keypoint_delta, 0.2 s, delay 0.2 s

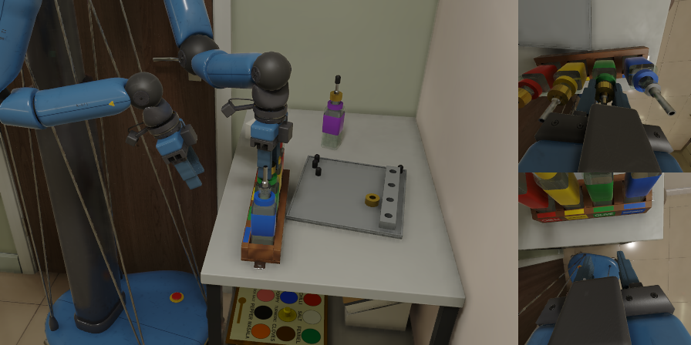R -127 678 1035, 43 91 0, -1 0 -100, 45. L 34 644 1018, 0 100 0, -37 0 -93, 33. Base. Camera 807, 1 54 84, 100 -2 0

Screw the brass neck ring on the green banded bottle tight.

R500500500 L501500500480500535517500466 B500500500
